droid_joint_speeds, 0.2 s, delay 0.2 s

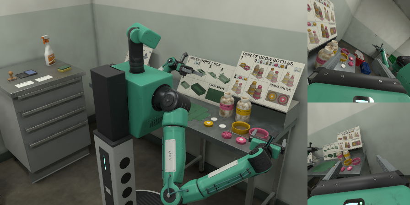R joints -36 27 82 116 122 -72 135, 273 -616 266, 94 32 -7, 31 -94 -12, 110. L joints 39 27 -22 103 -69 68 -23, 578 66 293, -1 -100 -7, -91 -2 41, 110. Torso joints 605. Base. Camera -798 -1097 968, 59 68 -44, 75 -67 -2

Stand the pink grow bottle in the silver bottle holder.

[0.00, 0.00, 0.00, 0.00, 0.00, 0.00, 0.00, 0.00, 0.00, 0.00, 0.00, 0.00, 0.00, 0.00, 0.00, 0.00, 0.000, 0.000, 0.001, -0.54]
